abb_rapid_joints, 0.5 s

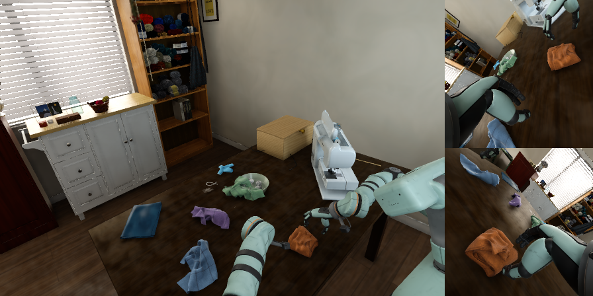R joints 97 51 -61 130 82 -109 113, 509 -23 98, 11 4 -99, 94 33 12, 50, tips 13 8 104, 18 71 105, 4 70 105. L joints 90 96 -55 124 110 -67 40, 531 233 146, 0 0 -100, -82 57 0, 19, tips 12 -23 104, 18 -55 106, 3 -55 105. Torso joints 78. Base. Camera 84 600 845, 77 -44 -47, -54 -84 -8
T_ROB_R: MoveAbsJ [96.6,50.5,-61.5,130.4,82.4,-108.5,113.0], vmax, fine, tool0;
T_ROB_R: g_MoveTo 49.9;
T_ROB_R: Set_thumb [12.9,7.9,104.1];
T_ROB_R: Set_index [18.0,70.5,105.3];
T_ROB_R: Set_middle [3.6,70.3,105.1];
T_ROB_L: MoveAbsJ [90.4,96.2,-54.8,124.4,110.4,-66.6,40.0], vmax, fine, tool0;
T_ROB_L: g_MoveTo 18.9;
T_ROB_L: Set_thumb [12.5,-23.4,104.1];
T_ROB_L: Set_index [18.1,-55.1,105.6];
T_ROB_L: Set_middle [3.4,-54.6,105.3];
Set_torso [77.8];
Set_base [0.0,0.0,0.0];

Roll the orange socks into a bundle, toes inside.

T_ROB_R: MoveAbsJ [97.3,41.8,-69.6,129.0,77.6,-118.3,130.6], vmax, fine, tool0;
T_ROB_R: g_MoveTo 50.2;
T_ROB_R: Set_thumb [12.9,7.8,104.1];
T_ROB_R: Set_index [18.0,70.7,105.3];
T_ROB_R: Set_middle [3.6,70.1,105.0];
T_ROB_L: MoveAbsJ [91.2,100.1,-55.3,126.8,105.5,-70.2,56.2], vmax, fine, tool0;
T_ROB_L: Set_thumb [12.5,-23.5,104.1];
T_ROB_L: Set_index [18.1,-54.9,105.5];
T_ROB_L: Set_middle [3.4,-54.5,105.3];
Set_base [0.1,0.0,0.0];
